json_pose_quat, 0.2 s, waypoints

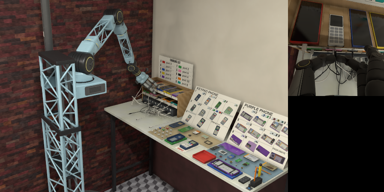R 816 288 170, 61 -9 -79, 1 -99 12, 0, tips 0 -13 157, 30 95 177, 0 9 161, -30 95 176. Camera -784 -1840 1063, 55 76 -34, 81 -58 1
{"arm": {"position": [0.816, 0.288, 0.170], "rotation": [0.054, 0.945, 0.023, 0.320], "gripper": 0.000, "thumb": [0.000, -0.013, 0.157], "index": [0.030, 0.095, 0.177], "middle": [0.000, 0.009, 0.161], "ring": [-0.030, 0.095, 0.176]}}

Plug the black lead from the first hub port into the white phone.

{"arm": {"position": [0.816, 0.286, 0.169], "thumb": [0.000, -0.009, 0.154], "index": [0.030, 0.094, 0.177], "middle": [0.000, 0.002, 0.157], "ring": [-0.030, 0.094, 0.176]}}
